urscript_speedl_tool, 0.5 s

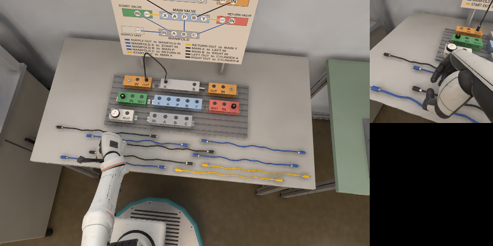R -385 1187 278, -51 86 -6, 12 14 98, 7, tips 24 46 154, 25 88 156, 9 62 105, -14 57 93, -30 55 84. Base. Camera 1230, 0 95 32, 100 0 0

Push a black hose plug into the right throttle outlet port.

speedl(in_tool([0.041, -0.002, 0.073, -0.15, -0.28, -0.07]), a=5)
rq_move(243)
set_thumb([0.000, 0.000, 0.000])
set_index([0.000, 0.000, 0.000])
set_middle([0.000, 0.000, 0.000])
set_ring([0.000, 0.000, 0.000])
set_little([0.000, 0.000, 0.000])
set_base([0.000, 0.000, 0.000])
